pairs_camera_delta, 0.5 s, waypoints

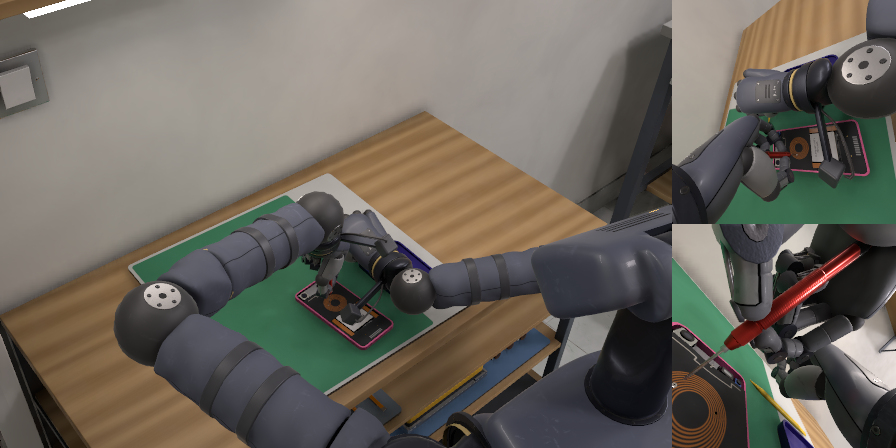R 4 24 1428, -27 -1 96, -50 -85 -15, 0, tips 35 65 102, 21 42 64, 5 40 64, -10 38 59, -22 38 55. L -16 109 1309, -16 84 52, -26 47 -85, 0, tips 18 -36 107, 19 -57 108, 6 -45 63, -11 -43 56, -22 -42 51. Base. Camera 1796, 2 -75 -66

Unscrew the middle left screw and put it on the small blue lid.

R: position x=+0 y=+0 z=+0 thumb thumb_x=+0 thumb_y=+1 thumb_z=+0 index index_x=+0 index_y=+0 index_z=+1 middle middle_x=+0 middle_y=+0 middle_z=+0 ring ring_x=+0 ring_y=+0 ring_z=+0 little little_x=+0 little_y=+0 little_z=+0 | L: position x=+1 y=-2 z=+4 rotation rx=-1.3 ry=+40.2 rz=+35.2 thumb thumb_x=+1 thumb_y=-7 thumb_z=-4 index index_x=+1 index_y=+5 index_z=-2 middle middle_x=+0 middle_y=+0 middle_z=+0 ring ring_x=+1 ring_y=+1 ring_z=+1 little little_x=+1 little_y=+0 little_z=+0
